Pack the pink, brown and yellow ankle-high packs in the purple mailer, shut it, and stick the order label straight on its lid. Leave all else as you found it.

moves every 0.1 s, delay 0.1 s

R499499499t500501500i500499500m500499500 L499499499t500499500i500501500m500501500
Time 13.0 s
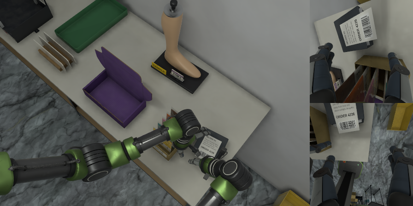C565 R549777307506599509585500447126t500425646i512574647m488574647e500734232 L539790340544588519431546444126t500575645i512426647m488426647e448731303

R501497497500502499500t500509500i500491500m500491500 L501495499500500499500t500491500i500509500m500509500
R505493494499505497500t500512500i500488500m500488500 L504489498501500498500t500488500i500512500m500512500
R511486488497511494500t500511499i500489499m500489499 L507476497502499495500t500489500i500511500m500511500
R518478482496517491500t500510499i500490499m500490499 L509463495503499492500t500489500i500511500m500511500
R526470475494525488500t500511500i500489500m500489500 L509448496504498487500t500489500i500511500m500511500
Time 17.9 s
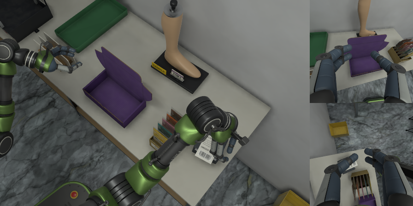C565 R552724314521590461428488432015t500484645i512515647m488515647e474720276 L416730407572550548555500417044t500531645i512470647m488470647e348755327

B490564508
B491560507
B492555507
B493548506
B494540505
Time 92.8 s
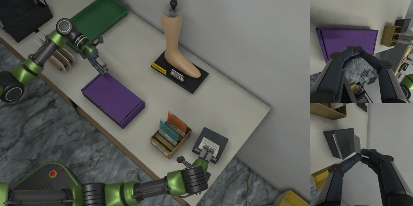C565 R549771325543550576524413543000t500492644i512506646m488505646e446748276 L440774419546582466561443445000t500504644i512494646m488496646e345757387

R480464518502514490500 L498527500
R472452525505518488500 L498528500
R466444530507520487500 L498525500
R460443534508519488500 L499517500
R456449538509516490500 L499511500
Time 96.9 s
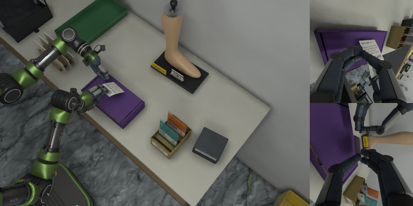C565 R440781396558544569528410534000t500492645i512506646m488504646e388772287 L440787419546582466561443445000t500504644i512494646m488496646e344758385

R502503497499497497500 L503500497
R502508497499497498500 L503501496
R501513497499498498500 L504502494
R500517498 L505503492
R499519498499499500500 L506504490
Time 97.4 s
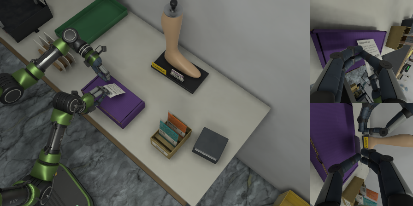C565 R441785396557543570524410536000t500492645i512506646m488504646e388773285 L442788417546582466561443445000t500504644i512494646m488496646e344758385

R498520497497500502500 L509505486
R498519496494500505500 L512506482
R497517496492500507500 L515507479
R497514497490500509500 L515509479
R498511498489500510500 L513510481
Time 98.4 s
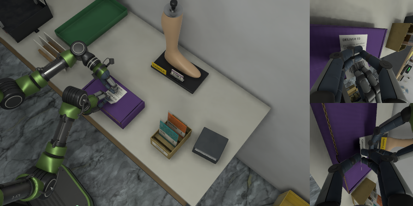C565 R440796394547566558539425554000t500492645i512506646m488504646e391771293 L450796406546582466561443445000t500504644i512494646m488496646e347759380

L500517497
L500516498
L499515499
Rt500507497 L500515499t500497499
hold
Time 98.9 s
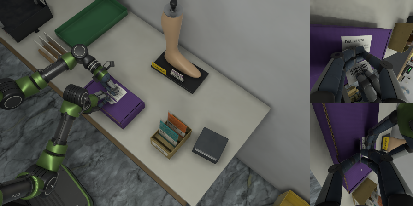C565 R440797394546568557540427555000t500491645i512506646m488504646e392770295 L450800406546582466561443445000t500506645i512499644m488500644e347759380

L501514498t500496499m500496502
Lm500496502
hold
Lt500496498m500495502
hold
Rt500504499i500497499m500497499 Li500494502m500494502
R501498500t500499500i500499500m500499500
R501496501t500498500i500502500m500501500 Lt500496499
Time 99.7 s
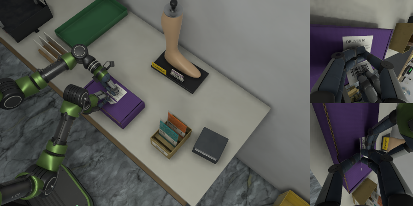C565 R440797394546568557540427555000t500491645i512506646m488505647e392770295 L449801406546582467561444445000t500507645i512500644m488502644e347759380

R502495502t500497500i500503500m500503500 Lt500497499
R502495502t500497500i500505500m500505500
R501495500t500494499i500508500m500511500 Lm500493502
R499496498t500494499 L501513497499500499500
R498496496t500495499i500505501
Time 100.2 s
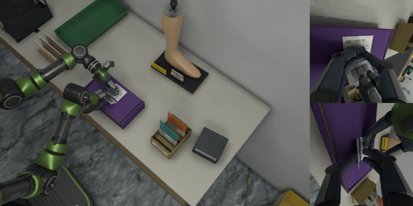C565 R440795395546568557540427555012t500482646i512512646m488511647e393769296 L449801406546582467561444445000t500508645i512500643m488502643e347759380

R496497495
R495496494t500501498 Lt500497498
R494496493t500503498i500501500
R494495492t500504498 Lt500498499m500492503
R493495491t500506498 Li500493502
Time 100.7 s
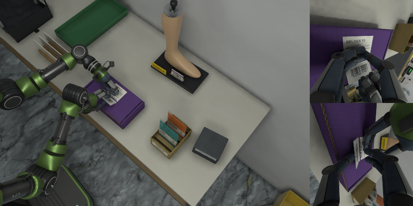C565 R440795394546568558540426555022t500477646i512515647m488516647e392770295 L449801406546582467561444445000t500508645i512501643m488502643e347759379

R493494491t500506497
R493494490t500507497
R493494491t500505498 Lm500491503
R496498494t500501501 Lt500498499i500493503
R497499496
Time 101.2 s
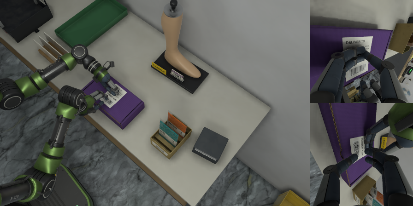C565 R437793391546568557540427555015t500484644i512516647m488516647e391771293 L450801406546582467561444444000t500508645i512500643m488502643e347759380

R496498495
R494496493 Lm500491503
R494495492
R495495492
R497497494 Lt500499499i500493503
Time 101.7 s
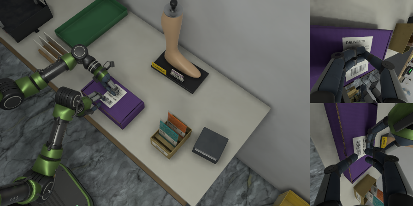C565 R434791388546568557540427555016t500483645i512516647m488516647e390771291 L450801406546582467561443445000t500508645i512500643m488502642e347759380

R498499497 Lm500490503
hold
hold
hold
hold
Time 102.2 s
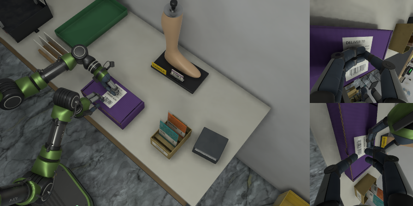C565 R434790387546568557540427555016t500483645i512516647m488516647e389772290 L450801406547582467561443445000t500509644i512501643m488502642e347759380

hold
R502501501 Lt500499500
hold
R502501501 Lm500489504
hold
hold
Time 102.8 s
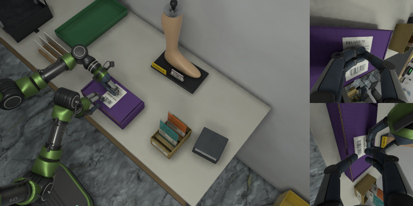C565 R434791388546568557540427555016t500483645i512516647m488516647e390772290 L450801406547582467561443445000t500509644i512501643m488502642e347759380

R501498498501500500500t500492500i500508500m500508500 L500507497
R501495495502500499500t500490500i500510500m500509500 L500500496
R501489490504500498500t500492500m500508500 L498491493
R501482486506500496500i500504500 L494484488499501500500
R500475481507500495500 L484483478i500497501
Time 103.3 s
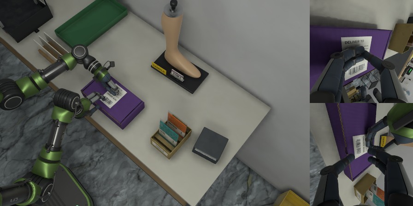C565 R434790387546567558540426554032t500475645i512524647m488524647e389772288 L450800406546582467561444445000t500508644i512497644m488498643e347759379

R499471476509501495500 L475487470500501499500t500494497i500503498m500502499
R500469474509501495500 L474500470t500487494i500508496m500510496
R500470475510501495500 L481509478t500503502i500500502m500499502
R501472478509501495500 L490516488t500505503m500497502
R501476481508501495500 L496517495t500507502i500497501m500495501
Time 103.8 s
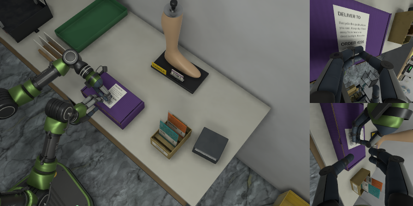C565 R435778378551556566535417544035t500473645i512525647m488525647e386774279 L442797396546582466561443444000t500504643i512496645m488495645e338766371

R501481486506500496500 Lt500499499i500502499m500501499
R500487489504500497500 L499502499t500491495i500506496m500504498
L499489498t500485493i500509496m500507497
L500476498t500490495i500506497m500504498
L500469499t500498500i500501500m500499501
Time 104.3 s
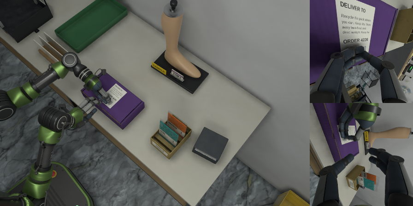C565 R435770372554548570530412537035t500473645i512525647m488525647e384775272 L441800395546582466561443444000t500505643i512498644m488498643e337767370

L500471499t500503501i500498501m500496502
R499499499 L499481499t500503501i500498501
hold
Lt500498500i500501500m500501500
Lt500492497i500506498m500506498
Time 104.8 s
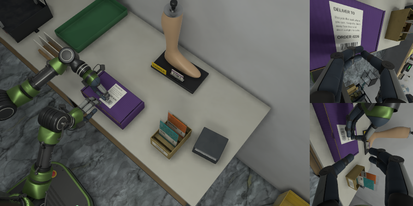C565 R435770372554547570530412536035t500473645i512525647m488525647e384775272 L441790395546582466560443444000t500507644i512496645m488494645e337767370

Lt500487494i500510496m500510496
Lt500491495i500507496m500507497
Lt500499499i500501499m500501500
Lt500503501i500498500m500497501
R498499498 Li500498501
hold
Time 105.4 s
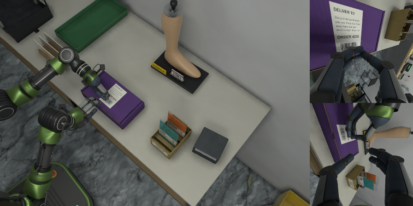C565 R435770372554547570530412536035t500473645i512525647m488525647e384775272 L441790395546582466560443444000t500506643i512496645m488495645e337766370

hold
Lt500496499i500504499m500504499
Lt500490495i500509496m500509496
Lt500488494i500510495m500510495
Lt500494497i500505497m500505498
L498497500t500498499i500502499m500501499
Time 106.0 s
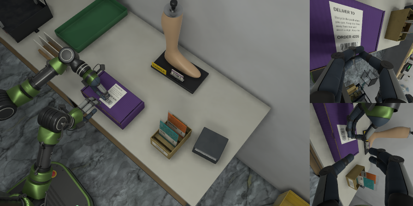C565 R435770372554547570530412536035t500473645i512525647m488525647e384775272 L441790395546582466560443444000t500503642i512498645m488497644e337766370

L495491500t500509502i500491501m500492502
L490482502500501499500t500519503i500482502m500481502
L484470503t500524502i500477501m500484501
L480461505499502498500i500482501m500482501
L477456505499502498500t500510500m500489500
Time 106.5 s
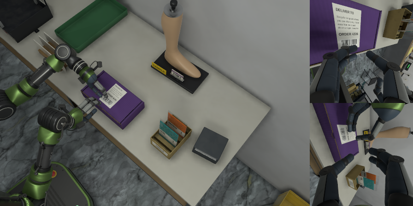C565 R435770372554547570530412536035t500473645i512525647m488525647e384775272 L438784396547582466560442444026t500524645i512479647m488481646e336767371

L478459505499502498500t500503500
L482467503
L488478502m500499500
L494488501
hold
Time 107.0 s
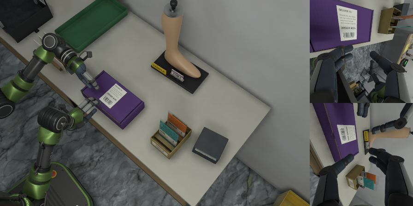C565 R435770372554547570530412536035t500473645i512525647m488525647e384775272 L431770397548580464557441444040t500529645i512472647m488472646e335767372

hold
hold
hold
hold
hold
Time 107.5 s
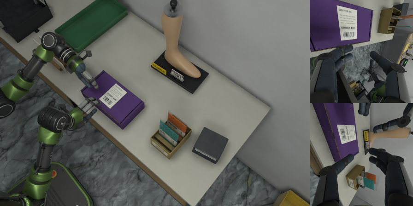C565 R435770372554547570530412536035t500473645i512525647m488525647e384775272 L430769398548580464557441444040t500529645i512472647m488472646e335767373

hold
hold
hold
hold
hold
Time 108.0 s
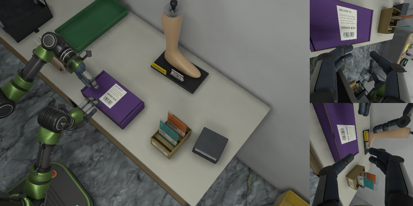C565 R435770372554547570530412536035t500473645i512525647m488525647e384775272 L430769397548580464557441444040t500529645i512472647m488472646e335767373

done
